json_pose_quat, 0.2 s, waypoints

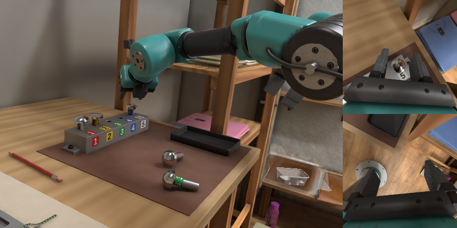R 547 -237 153, 37 13 -92, 58 -81 11, 94. L 932 -106 107, 60 -49 -64, -63 -77 0, 45. Camera 457 582 281, 43 -87 -26, -88 -47 11
{"right": {"position": [0.547, -0.237, 0.153], "rotation": [0.004, -0.930, -0.309, -0.198], "gripper": 0.094}, "left": {"position": [0.932, -0.106, 0.107], "rotation": [0.141, 0.851, -0.305, 0.403], "gripper": 0.045}}

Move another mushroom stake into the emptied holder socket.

{"left": {"position": [0.931, -0.107, 0.081]}}
